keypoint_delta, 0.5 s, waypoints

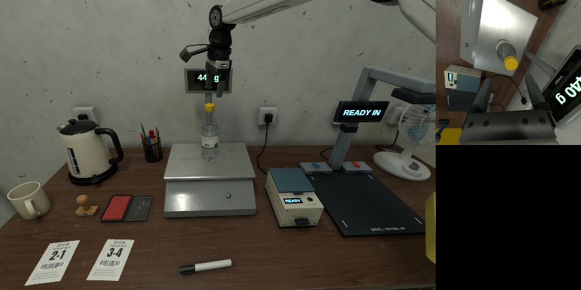R -9 172 629, -12 98 13, -50 -17 85, 58. Camera 551, 1 52 86, 100 -2 0

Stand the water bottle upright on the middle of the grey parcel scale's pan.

R543486453472502531476476526
